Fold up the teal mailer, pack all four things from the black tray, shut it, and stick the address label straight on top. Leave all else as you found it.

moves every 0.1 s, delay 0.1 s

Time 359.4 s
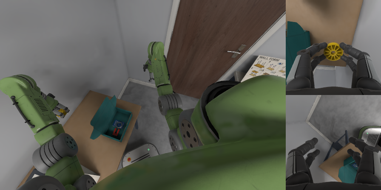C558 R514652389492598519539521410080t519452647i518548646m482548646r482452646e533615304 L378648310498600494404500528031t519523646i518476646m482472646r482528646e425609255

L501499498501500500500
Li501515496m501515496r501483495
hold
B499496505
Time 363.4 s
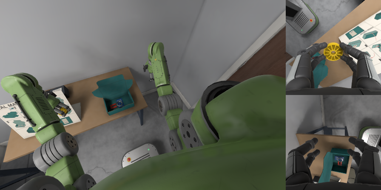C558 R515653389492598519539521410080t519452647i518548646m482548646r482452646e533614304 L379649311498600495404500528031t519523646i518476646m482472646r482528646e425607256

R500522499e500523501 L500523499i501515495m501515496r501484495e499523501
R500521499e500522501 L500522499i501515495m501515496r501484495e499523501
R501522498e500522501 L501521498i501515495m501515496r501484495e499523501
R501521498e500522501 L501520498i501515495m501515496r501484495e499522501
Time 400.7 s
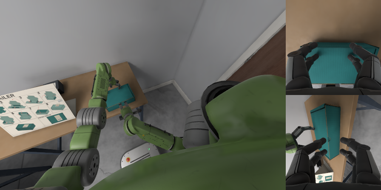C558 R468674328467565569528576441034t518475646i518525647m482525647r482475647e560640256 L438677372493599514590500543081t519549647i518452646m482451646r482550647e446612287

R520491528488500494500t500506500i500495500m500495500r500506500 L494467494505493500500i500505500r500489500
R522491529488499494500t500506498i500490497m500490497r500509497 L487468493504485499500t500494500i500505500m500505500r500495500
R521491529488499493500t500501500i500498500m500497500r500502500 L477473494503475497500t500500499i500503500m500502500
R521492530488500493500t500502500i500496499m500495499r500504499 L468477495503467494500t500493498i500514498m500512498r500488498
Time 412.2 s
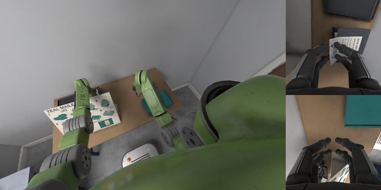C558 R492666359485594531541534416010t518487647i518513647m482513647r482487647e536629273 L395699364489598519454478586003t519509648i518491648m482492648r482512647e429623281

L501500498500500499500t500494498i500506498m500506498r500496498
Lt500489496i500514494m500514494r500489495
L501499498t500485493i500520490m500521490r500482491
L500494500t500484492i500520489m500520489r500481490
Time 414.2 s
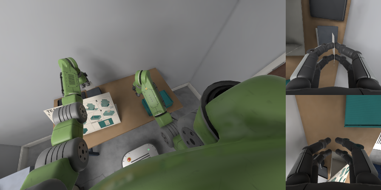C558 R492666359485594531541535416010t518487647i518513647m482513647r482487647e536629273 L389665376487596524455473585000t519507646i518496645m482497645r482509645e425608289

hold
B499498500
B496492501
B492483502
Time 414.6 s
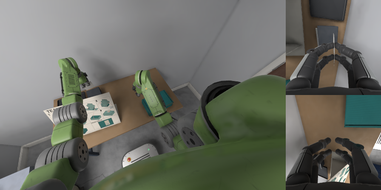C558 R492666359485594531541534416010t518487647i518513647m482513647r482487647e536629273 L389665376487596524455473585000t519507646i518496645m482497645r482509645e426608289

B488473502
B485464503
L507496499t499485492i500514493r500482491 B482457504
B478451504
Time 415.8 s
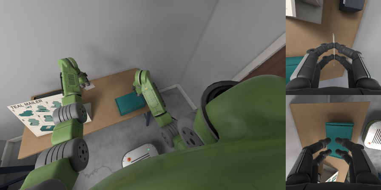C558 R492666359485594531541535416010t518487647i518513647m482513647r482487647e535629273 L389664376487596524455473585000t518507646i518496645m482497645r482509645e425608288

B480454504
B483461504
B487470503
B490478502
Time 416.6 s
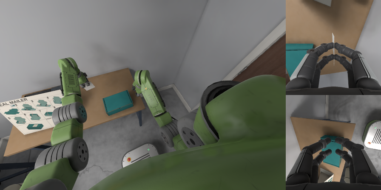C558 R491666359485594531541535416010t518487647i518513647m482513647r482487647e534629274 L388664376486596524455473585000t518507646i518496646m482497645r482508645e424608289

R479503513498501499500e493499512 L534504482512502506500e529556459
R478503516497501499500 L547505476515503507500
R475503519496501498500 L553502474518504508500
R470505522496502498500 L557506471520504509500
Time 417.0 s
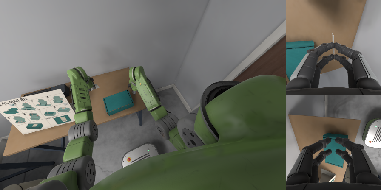C558 R484666365487595527541530414010t518487647i518513647m482513647r482487647e531626281 L404665369480589541461454580000t518507646i518496646m482497645r482508645e435625274

R466506523497502499500 L557509472521503510500
R464506524497501499500 L555511474521502509500
R464507524497501498500 L552515478521502509500
R465506522497502498500 L551520481521501509500t501485492
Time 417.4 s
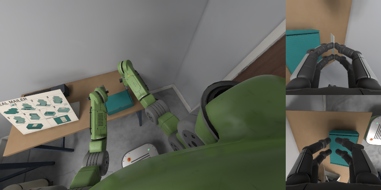C558 R469670376491597522540524411010t518487647i518513647m482513647r482487647e518621297 L427669358470568567472427562000t518507646i518496646m482497645r482508645e448642245

R466506516497501499500 L550523484520501508500
R468507508497501500500 L545525488518501507500
R468510497498500500500 L529529494512502505500
R468511489499500500500 L514531498506502502500
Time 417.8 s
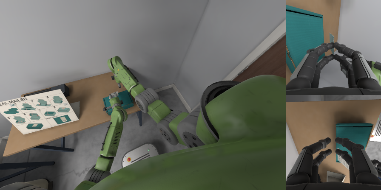C558 R456673382493598517538518409010t518487647i518513647m482513647r482487647e507614309 L444677353464546581481411542000t519507646i518496646m482497645r482508645e451648227

R468512485 L505527498
R471513484499500500500 L502522497501500500500
R479516486 L501519497
R487519489 L501516497
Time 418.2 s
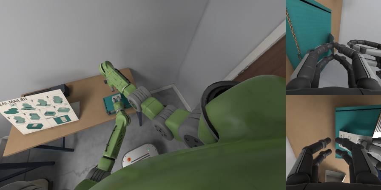C558 R442678377494599515539516409010t518487647i518513647m482513647r482487647e498612310 L448689353464541584483409537000t519507646i518496646m482497645r482508645e451650226

R496524492 L502508498
R502523494 L502502499
R502512497
R501502498500500500500
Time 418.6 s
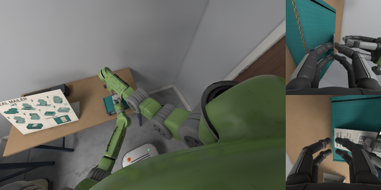C558 R439689373494599514539516409010t518487647i518513647m482513647r482487647e496614309 L448693352465541584484409537000t519507646i518496646m482497645r482508645e451650227

hold
hold
hold
R503508498 L502499498500499500500
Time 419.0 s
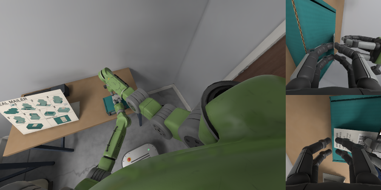C558 R439689373495599514539515409010t518487647i518513647m482513647r482487647e496615309 L448693352465541584484409538000t519507646i518496646m482497645r482508645e451650227

R505516496 L504499497500498500500
R506517495500499501500
R505514496
R503512497
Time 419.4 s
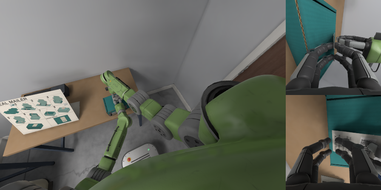C558 R440694372494599514539515409010t518487647i518513647m482513647r482487647e497617308 L449693352463541583483409537000t519507646i518496646m482497645r482508645e451650227

R501508498
R501507499 Lt499484491m500512494r500482490
R501507499
R502506498
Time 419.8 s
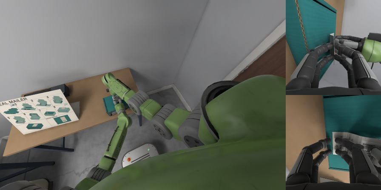C558 R441699372494599514539516409009t518487647i518512646m482512646r482487647e497618309 L449693352463541583483409537000t519507646i518496646m482497646r482508645e451650227

R502505498i500502501
hold
Ri500504502m500503502
Rm500504502 Lt500488494i500511495m500511495r500487494
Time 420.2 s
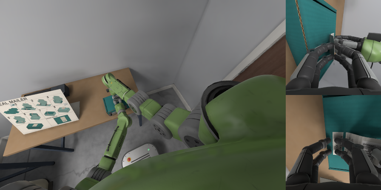C558 R441699372493599514539516409008t518487647i518510645m482511645r482487647e497618309 L449693352463541583483409537000t518507646i518496646m482496646r482507645e451650228

Ri500505502 Lt500496498i500504498m500504498r500496498
Lt500501500i500499500m500499500r500501500
Ri500506503m500505503 Lt500501500i500499500m500499500r500501500
Lt500502500i500498500m500498500r500502500
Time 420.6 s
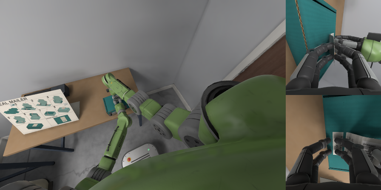C558 R441699372493599514539516409008t518487647i518511645m482511645r482487647e497618309 L449693352463541583483409537000t518508646i518495646m482495646r482509645e451650228

Ri500507503m500506503 L500499499t500502500i500497500m500498500r500502500
Lt500506500i500492500m500493500r500506500
Ri500507503 Lt500506500i500489500m500491500r500507500
Ri500508503m500506502 Li500489500r500505501
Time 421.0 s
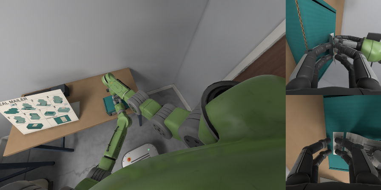C558 R440699372493599515539516409009t518487647i518511646m482511646r482487647e497618309 L449693352463541583483409537007t518512646i518490646m482490646r482513645e451650227

Rm500507502 Li500491500r500502501
Li500494501
Ri500508503
Ri500508503 L501499499i500498501
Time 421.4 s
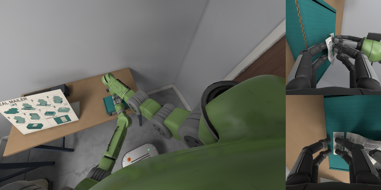C558 R440699372493599515539516409009t518487647i518512646m482512646r482487647e497618309 L449693352463541583483409537019t518515646i518480646m482484646r482516646e451650227

Rm500507503 L503499494i500500501
Ri500509503 L505499489
L506500486i500502500
R503506497500500500500 L506500484i500504499
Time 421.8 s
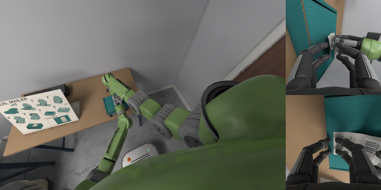C558 R440699372493599515539516409010t518487647i518512646m482513647r482487647e497618309 L450693349463541583483409537020t518515646i518480647m482484646r482516646e450650225

R503506496503500501500 L504499480
R503506496507501503500 L501498475499500500500
R503506495508501503500 L487496473494500498500t500501500i500502500
R503505495508500503500 L472495474490500495500
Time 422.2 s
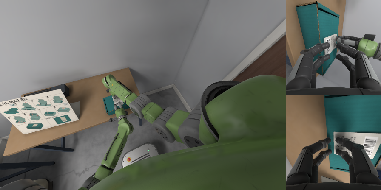C558 R440699372491598520538522410010t518487647i518513647m482513647r482487647e499622306 L451692341463542583483409538017t518515646i518483646m482484646r482516646e448650218

R505505491 L462494476487500494500
R507505486 L459494476485501494500
R509506484500500500500m500507502e511507487 L458493476485501493500e507494491
R509506483 L462493478486500494500e515495497
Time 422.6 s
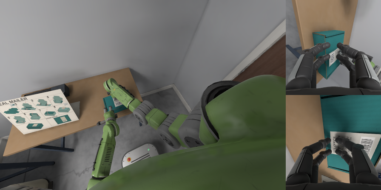C558 R442699369488595527538530412010t518487647i518513647m482513647r482487647e504627299 L434690328469562572475422557016t518516646i518484646m482484646r482516646e449646207

R509506483500500500500 L478495487491501497500e509496502
R509506483 L493499496
R509506483
R509506483 L501500500
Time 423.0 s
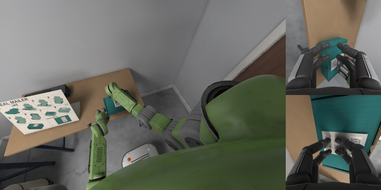C558 R444700363487595529538531413009t518487647i518512646m482512646r482487647e508631294 L425691324473571565472429565016t518516646i518484646m482484646r482516646e453646206

R509506483i500510503
R509506483m500508503
R509505483i500510503
R509505483500500500500i500511503m500509503
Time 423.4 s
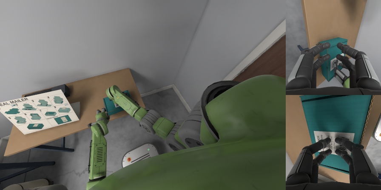C558 R447701357487595528537531413009t518487647i518512646m482512646r482487647e512633289 L425691324473571565472429565016t518516646i518484646m482484646r482516646e452646206

R508506483
R508506484
R506506489
R504504494
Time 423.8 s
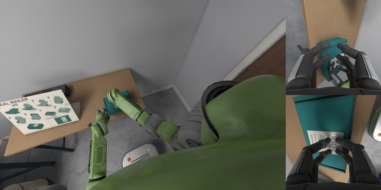C558 R449701351487595529537532413010t518487647i518513646m482513647r482487647e517636284 L425691324472571565472429565016t518516646i518484646m482484646r482516646e452646207

R503499497
R502492498
R501487499m500506501
R500484500i500498500m500498499
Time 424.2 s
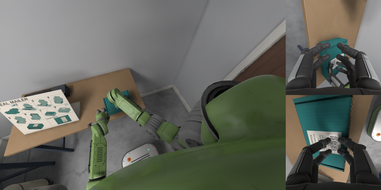C558 R450699350487595528538531413018t518487647i518521649m482520649r482487647e517635283 L425691324472571565472429565016t518516646i518484646m482484646r482516646e453646206

R500489500i500493498m500494498
Ri500492498m500493498
Ri500494498
hold
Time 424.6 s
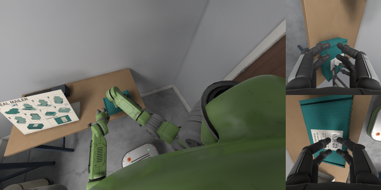C558 R450695351487595528537531413013t518487647i518515647m482515647r482487647e517635284 L425690324472571565472429565016t518516646i518484646m482484646r482516646e452646206

hold
hold
L501500499
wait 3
R518492500502500500500t500495500i500505500m500505500r500494500
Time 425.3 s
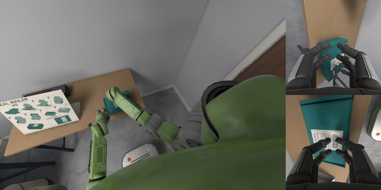C558 R450695351487595528538531413011t518487647i518513647m482513647r482487647e517634284 L426691324472571565472429565016t518516646i518484646m482484646r482516646e452646206

R536484502503500501500t500489500i500511500m500511500r500488500
R543482502504500502500t500488500i500512500m500512500r500488500 L502499499
R542482502504500502500
R542482502504500501500t500497500
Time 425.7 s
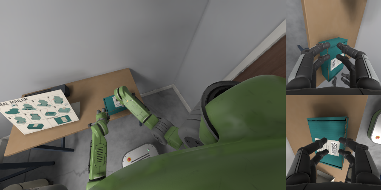C558 R464689352485593533537536414032t518476647i518523647m482523647r482477647e526636278 L426691324473571565472429565016t518516646i518484646m482484646r482516646e452646206

R541482503504500501500
R541483503503501501500
R538484503503501501500
R523490501
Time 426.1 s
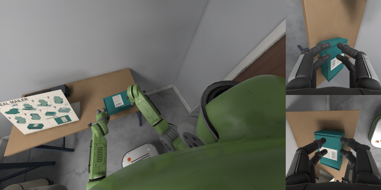C558 R482681353483591538536541416036t518474647i518526647m482526647r482474647e536636269 L426691324472571565472429565016t518516646i518484646m482484646r482516646e452646206

R508496500501500500500
R501499500
R500500499
hold
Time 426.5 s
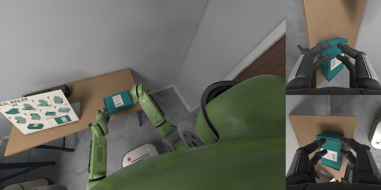C558 R485679354483590539535543417036t518474647i518526647m482526647r482474647e539636266 L425691324472571565472429565016t518516646i518484646m482484646r482516646e452646207

hold
hold
hold
hold
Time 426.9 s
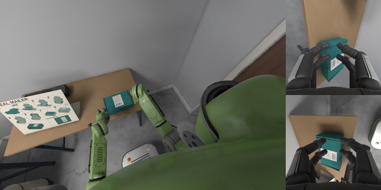C558 R485680353483591539536543417036t518474647i518526647m482526647r482474647e539636266 L426691324472571565472429565016t518516646i518484646m482484646r482516646e452646206

hold
hold
hold
hold
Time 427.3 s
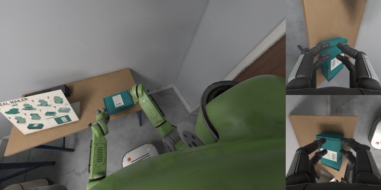C558 R485680353483591539536542417036t518474647i518526647m482526647r482474647e539636266 L426691324472571565472429565016t518516646i518484646m482484646r482516646e452646206

done
